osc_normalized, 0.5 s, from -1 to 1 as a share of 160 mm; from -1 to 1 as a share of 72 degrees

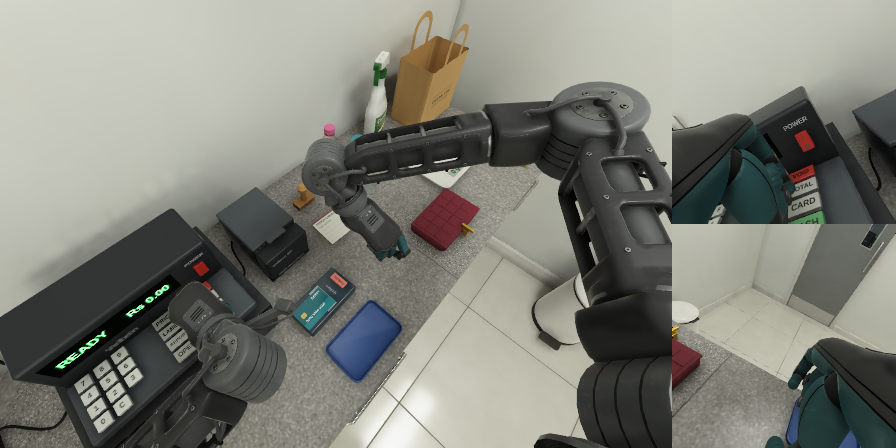R 394 -321 1029, 5 -17 -98, -99 -13 -3, 36, tips 15 12 112, 15 82 113, 6 44 74, -10 40 66. L 498 6 1038, 36 0 -93, -90 -26 -35, 0, tips 21 -44 81, 17 -48 125, 6 -43 74, -10 -40 66. Base. Head -41 56. Camera 214 -46 1569, 42 -36 -83, -65 -76 0

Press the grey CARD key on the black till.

[0.000, 0.000, 0.000, 0.000, 0.000, 0.000, 0.24, 0.000, 0.000, 0.000, 0.000, 0.000, 0.000, 0.000, 0.000, 0.000, 0.000, 0.000, 0.000, 0.050, 0.014, -0.109, 0.000, 0.000, 0.000, 1.00, 0.000, 0.000, 0.000, 0.000, 0.000, 0.000, 0.000, 0.000, 0.000, 0.000, 0.000, 0.000, 0.000, 0.000, 0.000, 0.000, 0.000]
